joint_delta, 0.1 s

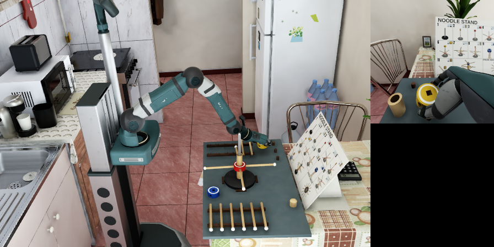R joints -19 55 99 -24 52, 676 250 66, 20 57 -80, 94 -34 -1, 35, tips 16 11 124, 15 79 125, 7 45 62. Torso joints 637. Base. Camera 531 -1474 1192, -13 86 -50, 99 11 -8

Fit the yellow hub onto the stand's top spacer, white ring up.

R529409609469558485t500511499i501489498m500500500 B500500500
